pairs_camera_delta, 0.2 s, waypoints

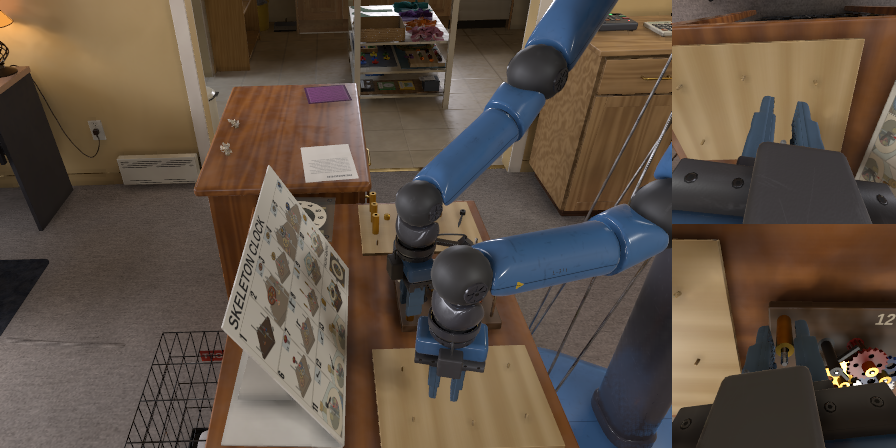R 140 148 978, 2 81 58, -22 -57 79, 23. L 162 246 787, 2 81 58, -98 -10 18, 20. Base. Camera 752, -2 -81 -58

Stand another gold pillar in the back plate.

R: position x=+0 y=+0 z=+0 rotation rx=-0.5 ry=-0.1 rz=+0.0 grip=-1 | L: position x=+0 y=-1 z=+0 | base forward=+0 left=+0 turn_left=+0.0
